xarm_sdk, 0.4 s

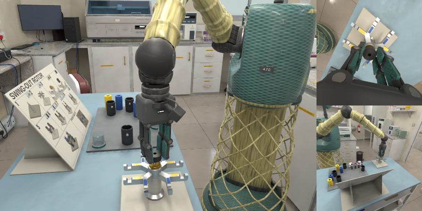R 930 -218 151, 0 -1 -100, 78 -63 0, 30. Camera 1387 5 475, -84 -40 -37, -43 90 1
arm.set_servo_cartesian([929.6, -218.2, 151.5, 179.7, 0.2, 50.9])
arm.set_gripper_position(231)

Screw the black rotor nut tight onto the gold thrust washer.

arm.set_servo_cartesian([929.8, -217.7, 142.3, 179.8, 0.2, 51.0])
arm.set_gripper_position(0)
